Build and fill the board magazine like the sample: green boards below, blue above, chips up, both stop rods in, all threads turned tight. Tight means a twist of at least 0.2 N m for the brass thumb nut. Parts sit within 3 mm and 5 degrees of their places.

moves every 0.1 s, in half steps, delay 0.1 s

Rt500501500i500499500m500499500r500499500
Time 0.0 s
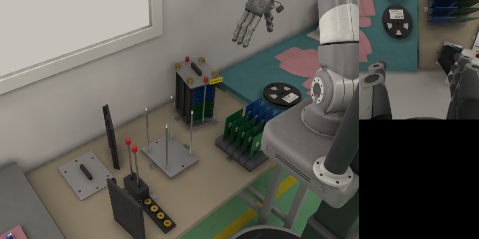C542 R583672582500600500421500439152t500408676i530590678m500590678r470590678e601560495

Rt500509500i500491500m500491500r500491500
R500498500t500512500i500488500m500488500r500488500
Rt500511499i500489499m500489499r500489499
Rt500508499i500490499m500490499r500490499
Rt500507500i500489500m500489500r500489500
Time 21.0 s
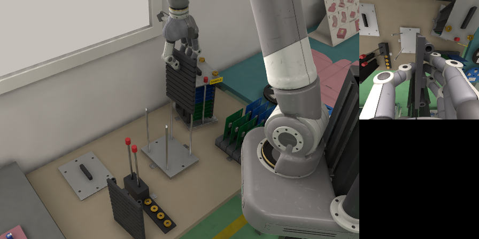C542 R504660503504600503576495564011t500483675i530510678m500517678r470510678e541546423

R500502500
hold
hold
R500502500
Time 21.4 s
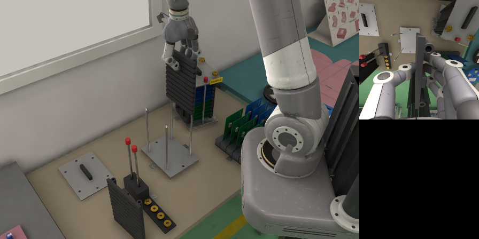C542 R504661503504600503576495564011t500483675i530510678m500517678r470510678e540546423

R500506500
R501506498500496500500
R501502498500494500500
R501500498500500500500
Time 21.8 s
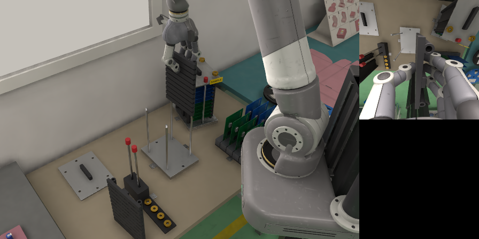C542 R504663503504600503575495566011t500483675i530510678m500517678r470509678e540546423

R500498500500504500500
R500498500500506500500
R500498500500506500500
R501498498500502500500
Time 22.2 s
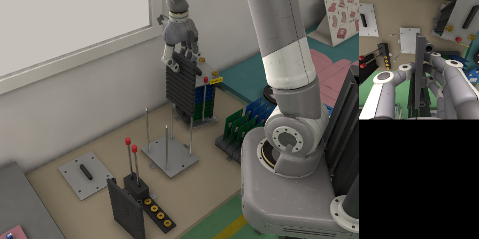C542 R504663503504600503577495563011t500483675i530510678m500517678r470509678e539546423

R500498500500496500500
R500500500500492500500
R500500500500494500500
R500500500500500500500
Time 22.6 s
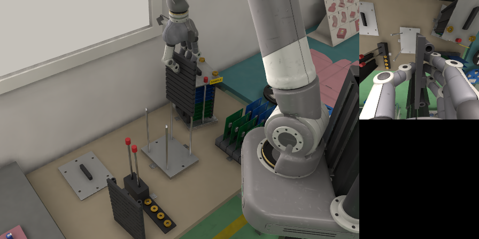C542 R504663503504600503575495566011t500483675i530510678m500517677r470509678e539546423

R503500499500504500500
R503500499500506500500
R501502498500506500500
R500502500500502500500
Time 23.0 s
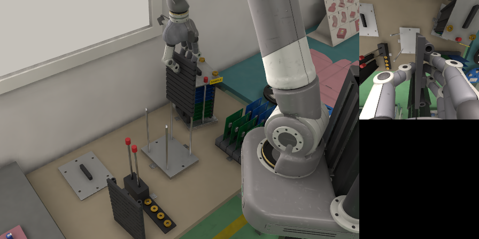C542 R504664503504600503577495563011t500483675i530509678m500517677r470509678e539546424

R500500500500496500500
R500500500
R500500500
R500500500
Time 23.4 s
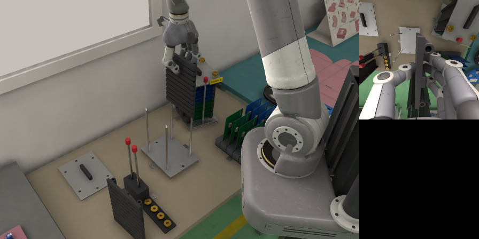C542 R504664503504600503576495564011t500483675i530509678m500517677r470509678e539547424

hold
hold
hold
R500508500
R500522500
